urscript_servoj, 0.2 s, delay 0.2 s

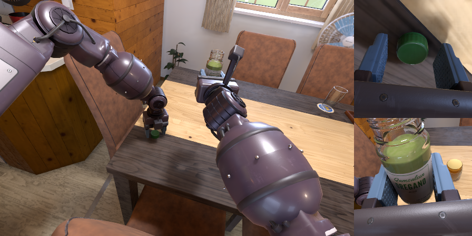R joints 114 14 -66 69 -156 21 -122, 745 341 347, 49 87 -9, 87 -49 0, 42. L joints -58 136 43 83 120 -44 92, 651 493 24, 0 0 -100, 99 -17 0, 60. Torso joints 126. Camera 414 0 587, 43 62 -66, 87 -49 10
servoj([1.9823, 0.2430, -1.1604, 1.2063, -2.7283, 0.3616, -2.1287]) # right
rq_move(140) # right
servoj([-1.0097, 2.3822, 0.7476, 1.4565, 2.0981, -0.7653, 1.6010]) # left
rq_move(92) # left
set_torso([0.126])

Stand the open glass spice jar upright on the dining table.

servoj([1.9813, 0.2429, -1.1602, 1.2061, -2.7286, 0.3611, -2.1285]) # right
rq_move(166) # right
servoj([-0.7655, 2.2637, 0.7301, 1.5363, 2.0456, -0.9804, 1.6360]) # left
